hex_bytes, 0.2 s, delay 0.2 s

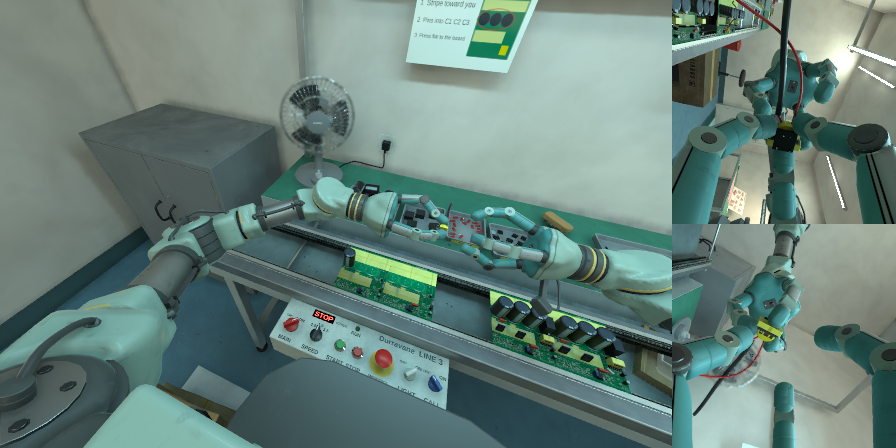R 264 324 324, -93 0 37, 1 -100 1, 55, tips 0 -36 147, 30 17 147, -31 18 147. L 210 341 358, 93 0 -37, 26 -71 65, 16, tips 0 16 146, 12 -8 146, -15 -9 146. Base. Head 22 42. Camera 680, 2 68 73, 100 -3 0

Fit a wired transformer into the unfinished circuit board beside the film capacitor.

8008008008008008009C3800800800800800800800800800800800800800800800FEE800800800800800800800800800800800800800800
